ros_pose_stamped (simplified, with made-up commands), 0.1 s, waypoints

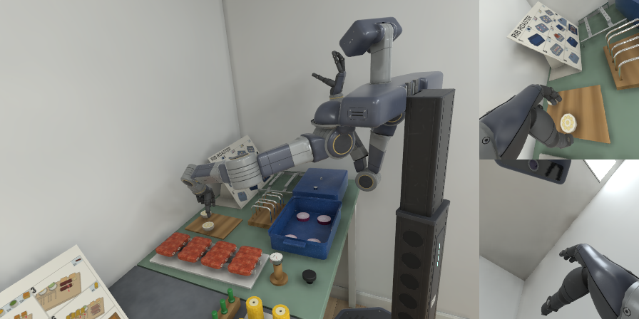R 334 -154 631, 66 14 74, -69 -27 67, 96, tips 15 -12 123, 21 106 124, 4 106 125, -13 107 122, -28 104 102. L 564 399 114, -1 -1 -100, -71 70 0, 71, tips 15 -3 124, 24 -90 126, 6 -90 126, -10 -40 66, -21 -39 60. Base. Camera -374 971 694, 73 -60 -33, -66 -73 -13
right_pose: {position: {x: 0.3344, y: -0.1540, z: 0.6305}, orientation: {x: 0.245, y: 0.265, z: 0.757, w: 0.545}}
right_gripper: {position: 0.0960}
right_thumb: {thumb_x: 0.0150, thumb_y: -0.0121, thumb_z: 0.1231}
right_index: {index_x: 0.0211, index_y: 0.1057, index_z: 0.1242}
right_middle: {middle_x: 0.0039, middle_y: 0.1064, middle_z: 0.1253}
right_ring: {ring_x: -0.0125, ring_y: 0.1067, ring_z: 0.1216}
right_little: {little_x: -0.0281, little_y: 0.1044, little_z: 0.1022}
left_pose: {position: {x: 0.5636, y: 0.3992, z: 0.1141}, orientation: {x: 0.386, y: -0.922, z: 0.002, w: 0.005}}
left_gripper: {position: 0.0713}
left_thumb: {thumb_x: 0.0152, thumb_y: -0.0033, thumb_z: 0.1244}
left_index: {index_x: 0.0240, index_y: -0.0896, index_z: 0.1257}
left_middle: {middle_x: 0.0060, middle_y: -0.0897, middle_z: 0.1256}
left_ring: {ring_x: -0.0097, ring_y: -0.0404, ring_z: 0.0658}
left_little: {little_x: -0.0214, little_y: -0.0389, little_z: 0.0596}
base: {forward: 0.0000, left: 0.0000, turn_left: 0.000}

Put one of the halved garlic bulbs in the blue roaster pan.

right_pose: {position: {x: 0.3339, y: -0.1537, z: 0.6306}, orientation: {x: 0.244, y: 0.268, z: 0.759, w: 0.541}}
right_thumb: {thumb_x: 0.0149, thumb_y: -0.0120, thumb_z: 0.1231}
right_index: {index_x: 0.0211, index_y: 0.1056, index_z: 0.1243}
right_ring: {ring_x: -0.0126, ring_y: 0.1067, ring_z: 0.1216}
left_pose: {position: {x: 0.5886, y: 0.4089, z: 0.0721}, orientation: {x: 0.420, y: -0.907, z: 0.001, w: 0.001}}
left_gripper: {position: 0.0714}
left_thumb: {thumb_x: 0.0153, thumb_y: -0.0034, thumb_z: 0.1244}
left_index: {index_x: 0.0239, index_y: -0.0898, index_z: 0.1257}
left_middle: {middle_x: 0.0059, middle_y: -0.0906, middle_z: 0.1256}
left_little: {little_x: -0.0212, little_y: -0.0388, little_z: 0.0596}
base: {forward: -0.0003, left: 0.0000, turn_left: 0.000}
